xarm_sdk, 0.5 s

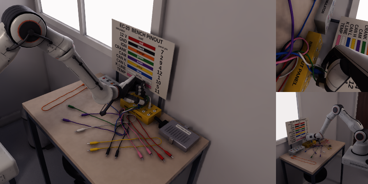R 831 -151 81, 65 -63 -42, 70 72 0, 4, tips 25 48 154, 25 85 156, 9 62 100, -14 58 90, -31 56 81. Base. Camera 54 -709 778, 64 52 -57, 66 -75 6
arm.set_servo_cartesian([830.6, -150.8, 81.4, -179.8, 65.2, 135.9])
arm.set_gripper_position(27)
arm.move_thumb(24.9, 48.0, 154.2)
arm.move_index(25.2, 84.9, 156.4)
arm.move_middle(9.1, 62.1, 100.3)
arm.move_ring(-14.2, 58.5, 89.8)
arm.move_little(-30.6, 55.9, 81.0)
base.move(0.0, 0.0, 0.0)

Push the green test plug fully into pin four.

arm.set_servo_cartesian([830.7, -152.2, 85.9, -179.9, 60.1, 135.8])
arm.set_gripper_position(0)
arm.move_thumb(24.0, 52.7, 154.9)
arm.move_index(25.8, 80.7, 156.7)
arm.move_middle(9.0, 62.0, 104.4)
arm.move_ring(-14.1, 57.3, 93.1)
arm.move_little(-30.6, 55.9, 84.0)
